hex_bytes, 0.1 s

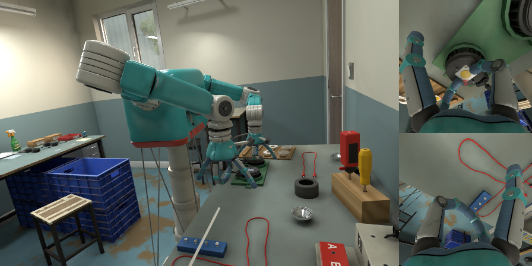R 33 302 646, -2 100 -1, -53 -1 -85, 0, tips 0 -6 110, 86 0 116, 0 5 110, -86 0 116. L 211 403 1091, -4 100 7, -37 5 -93, 23, tips 0 19 112, 86 0 116, 0 -17 112, -87 0 115. Base. Camera 453, -3 23 97, 99 13 0

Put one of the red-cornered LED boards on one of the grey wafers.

800800800800800800FED800800800800800800800800800800800800800800800800800800D9F80080C80D8008008008007D980D800800800800800800
